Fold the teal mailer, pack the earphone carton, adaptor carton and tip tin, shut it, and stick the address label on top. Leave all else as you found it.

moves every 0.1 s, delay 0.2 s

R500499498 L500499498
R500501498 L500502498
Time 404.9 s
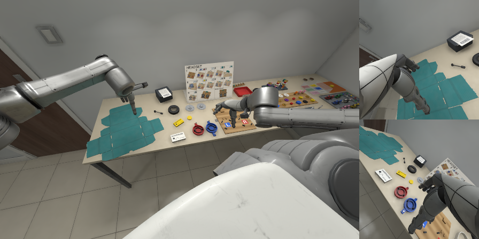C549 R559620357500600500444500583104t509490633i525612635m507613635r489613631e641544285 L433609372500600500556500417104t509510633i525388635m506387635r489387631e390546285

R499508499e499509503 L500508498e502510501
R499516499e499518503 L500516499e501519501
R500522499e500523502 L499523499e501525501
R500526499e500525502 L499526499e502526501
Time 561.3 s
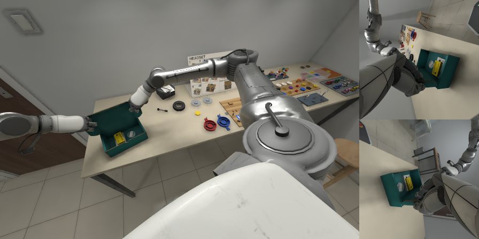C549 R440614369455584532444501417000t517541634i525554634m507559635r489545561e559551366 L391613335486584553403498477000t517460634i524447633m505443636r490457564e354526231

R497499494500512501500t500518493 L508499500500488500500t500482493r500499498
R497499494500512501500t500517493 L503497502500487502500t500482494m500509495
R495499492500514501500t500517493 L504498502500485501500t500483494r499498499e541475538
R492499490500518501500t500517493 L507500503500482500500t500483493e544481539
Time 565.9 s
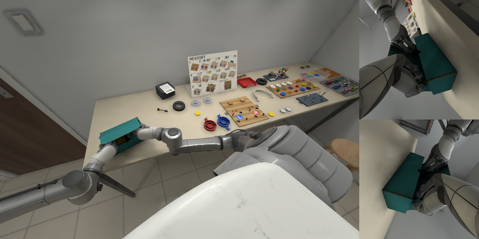C549 R443630353450527582414487451002t517539634i525556634m506558634r489547560e575622323 L405630327441527576424512436001t516464634i525446634m507445634r489453560e355572228

R508494491500499498500t499496499i500507500m500507500r500499502 L506493488498501501500t499504499i500492500m500493500r500501502
R512492487500498497500t498490500i501512501m500511501r500498505 L508491482497502501500t499508499i501488501m500486500r500502505
R515490486499499496500t498486500i501515501m500514501r500499506 L507489481495503499500t498511499i501485502m500484501r501503507
R516490489496500495500t498487501i501514501m500513501r500499506 L503490482491504496500t498511500i501485502m500486501r501502507e493469496
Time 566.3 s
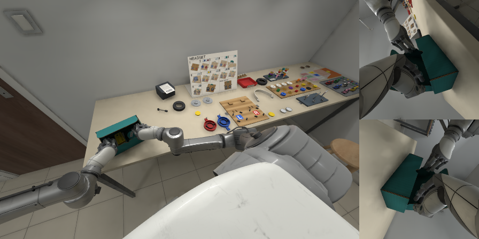C549 R445629350450528582414489450010t516536633i525561634m506563634r489546561e577619325 L407628323441528576423510437010t516466634i525440633m507440634r489454561e355569227

R514492496491502493500t499493500i500510500m500509500r500499505 L496492486488504493500t498510501i500487501m500488501r500501505e493454502
R512494504487505492500t500498500i500505500r500498504 L490494491485503489500t499509500i500489500m500489500r500500503e495443506
R511495509485506492500t500501500r500499503e499486515 L487495494484503487500t499505500i500493500r500500502e502428518
R512495512483507491500e497470527 L484495495482503485500t500501500e511414528
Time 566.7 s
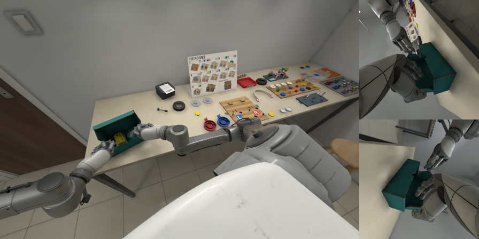C549 R452625348454540579412492452039t514522634i526577635m506578635r489544569e581611332 L407625316448543574420508440042t514480634i526422636m507422635r489457570e352557225

R513495514481509489500 L480494495480503484500e517417523
R514494518478510488500 L477494495478503483500e517432510
R514495519476510487500 L476494494476503481500e513451499
R512492518475512488500 L473495496475503480500e507471493
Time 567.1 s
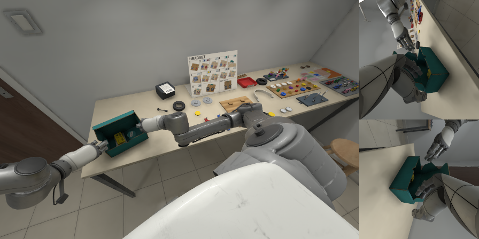C549 R457625353470566569406494465039t514523634i526578635m506578635r489543571e580598343 L401624313466571561419510443049t513482634i526417636m507416635r489457571e355524232

R507487516475514489500 L471497502475504481500
R500481513476517491500 L467501512476504483500e489527490
R492474509477520494500 L461505525479503485500e486551499
R487469507478522496500 L460510536484503486500e489570513
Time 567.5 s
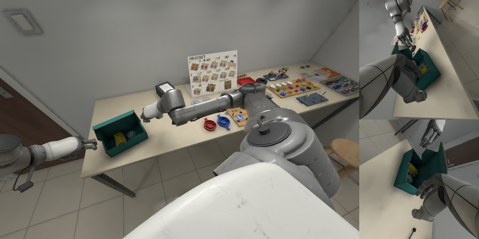C549 R462621360494590544401501485039t514523634i526578635m506578635r489543571e577580355 L391624312493594532419513443049t513482634i526417636m507416635r489457571e357512229

R485467506479522497500 L469513543491502484500e497578524
R485467506480522497500 L481516547498500481500e507583531
R486467505480523497500 L493517551505497478500e517589533
R482470501482523497500 L504518547508496479500e527583533
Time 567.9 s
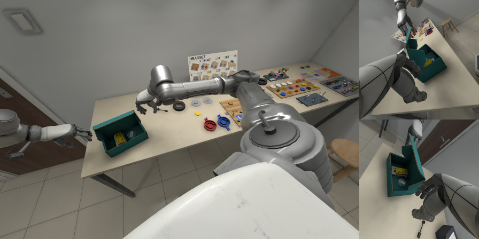C549 R458609362509599511402507516039t514523634i526578635m506578635r489543571e567569361 L377629328517598512420521444049t513482634i526417636m507416635r489457571e354538233

R474476494486523497500 L513518538508496483500e530565533
R464482486491524498500 L522515530506497488500e529545527
R456489477495524498500 L530512522504498493500e522532519
R453492473498524498500 L534509518504499496500e517520514
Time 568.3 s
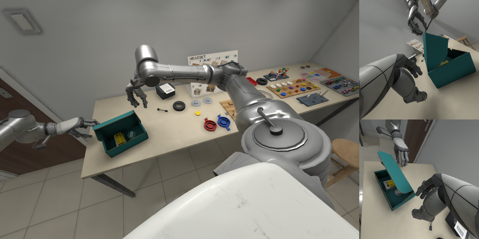C549 R448598360512598482413519546039t514523634i526578635m506578635r489543571e553563365 L380637347544587521433547443049t513482634i526417636m507416635r489457571e363572246

R452495472499523498500 L535508516503499496500e516515513
R458499476499520498500 L528505513502499497500e514511512
R469507482499516499500 L515502506e508506508
R482511488500510499500 Le504502505
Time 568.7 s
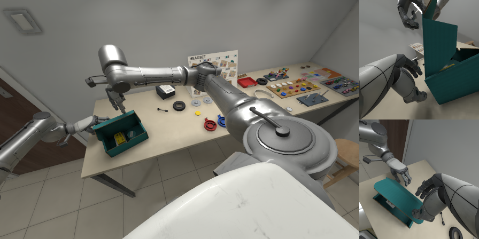C549 R427595349508596474435525572039t514523634i526578635m506578635r489543571e528563365 L394641355550583525438555444049t513482634i526417636m507416635r489457571e370582252

R493506494500504500500 L502498499
hold
hold
hold
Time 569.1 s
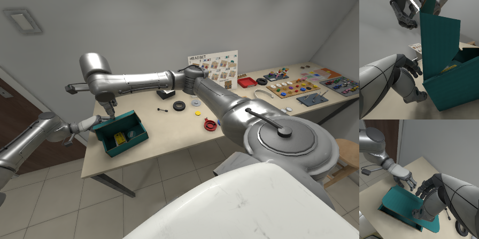C549 R420598345506596473446526580039t514523634i526578635m506578635r489543571e515565361 L396642356551582526438555444049t513482634i526417636m507416635r489457571e372583253

hold
L501499499
R502498499 L502498499
hold
hold
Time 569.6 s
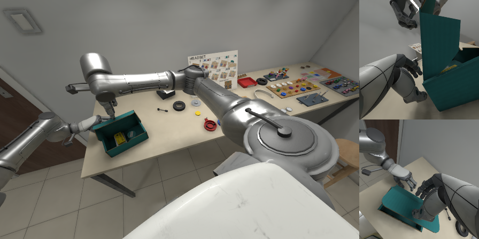C549 R420598345506596473445526580039t514523634i526578635m506578635r489543571e515565361 L396642356550582526438555444049t513482634i526417636m507416635r489457571e372583253

hold
R503506495502500501500 L503498496
R505513491504499503500 L504498494
R507515489507499505500 L505499493
R508513487510500507500 L505499494
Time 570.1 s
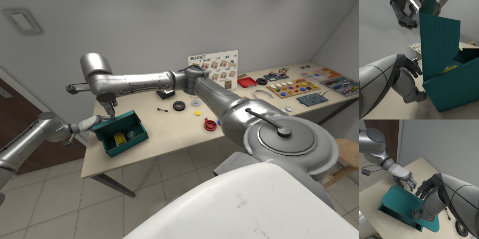C549 R421599344506596474445525580039t514523634i526578635m506578635r489543571e516566361 L397641356550582526438555444049t513482634i526417636m507416635r489457571e371583252

R509513486513500509500 L504498494500499500500
R510514486514500509500t500499500 L504498494
R510514487514500510500t500500501m501499501 L503499496
R509515488515500511500t500504500i500498500m500498500 L502500498
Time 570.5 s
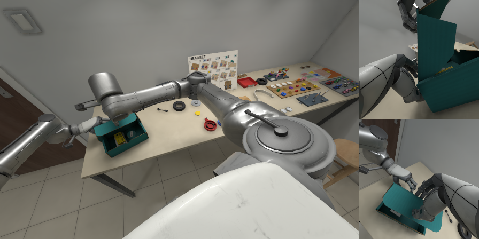C549 R423605340496599488443507582040t514523634i526579635m506580635r489543571e520572361 L398641354550583526439555444049t513482634i526417636m507416635r489457571e369584249

R507512491517500512500t501508499i500496500m500497499r500500498e508518495
R506510493518500512500t501510498i500496499m500496499r500500497e505516494
R505510494518500512500t501508499r500500497e505517494 Li500499500
R503511495518500513500i499497500r500500497e504518493
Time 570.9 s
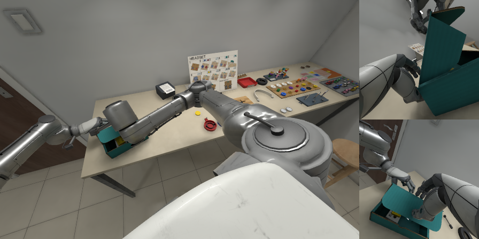C549 R425610337479597511444479580038t514524634i526577635m507579635r489543571e523580359 L399642353550582526439555443049t513482634i526417636m507416635r489457571e368584248

R502511497517500512500t500503500i500499500m500499500r500500497e503516493
R501512498515500511500t500501500e503514493
R499514501510500507500i500499500r500501498 L501499499
R498515504r500501500
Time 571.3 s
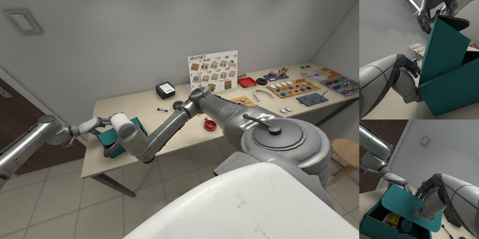C549 R426613335462586536451449570031t515528634i525575635m507576635r489544566e525587356 L399641353550582526439555443049t513482634i525417636m507416635r489457571e368584248

R498515505500500500500t499500500r500500501
R498515504498500499500t499496500i500503500m500502500r500500502
R500514502497500498500t500499500i500501500m500500501r500500502
R501513500496500497500r500500502e501501500
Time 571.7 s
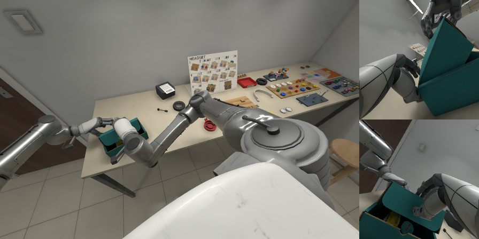C549 R425619336458580542454441566030t515529634i525574635m507576635r489544566e526591354 L399642353550582526439555443049t513482634i525417635m507416635r489457571e369584248

R501512499494500495500t499496501i500503501m500502501r500499505e500499501
R501511500492500494500t499495501m500502500r500499504e501499501 Li501499500
R501507500494500496500i500503500e501499501
Ri500501500e500499500
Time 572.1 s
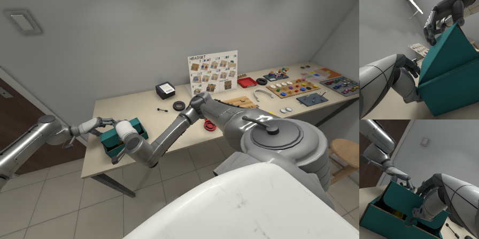C549 R426624336461585537451447570037t514524634i525577635m507578636r489544569e527592354 L399642353550582526439555443049t513482634i525417635m507416635r489457571e368584248

Ri500500499
Rt500502500i500499500
R501501501t500500499i500502500m500502500
R502503499500500499500t499496499i500505500m500506499
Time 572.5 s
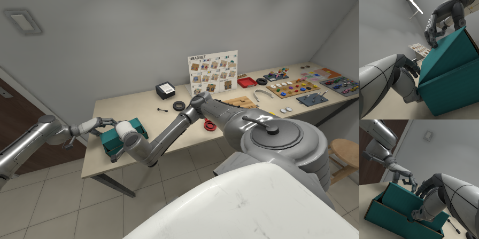C549 R426626335464588532449453572043t513520635i525579635m507580636r489543571e527592354 L399642353550582526439555443050t513482634i525416635m507416635r489457571e369584248

R503505496499499499500t499492499i500509500m499510499
R504505494497499498500t498490500i500508500m499512499
R504505493496499497500t499495500i500506500m500509500
R504506494494499495500t500499500i500503500m500505500
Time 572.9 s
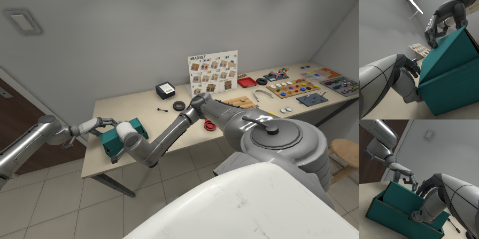C549 R426627335465588531448454572053t513516634i525585635m507586635r489543571e528593354 L399642353550582526439555443050t513482634i526416635m507416635r489457571e369584248

R504508494491499493500e500496502
R504508495488500492500m500499500e499494503
R503507496488500491500i500498500m500497501
R503506497490500492500i500497500m500495501
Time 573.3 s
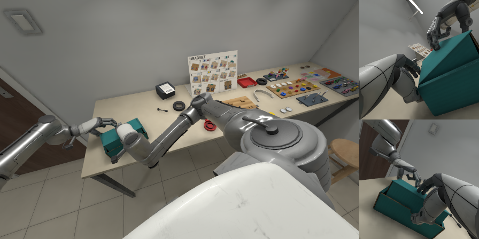C549 R428630332470593523445464575067t512512634i525593635m506596634r489543571e528593354 L399642353550582526439555443050t513482634i526416635m507416635r489457571e368584248

R502505497493500495500m500493501
R502504498495500497500m500491500 Li499500500
R502503498497500498500m500491500
R502503499m500492500
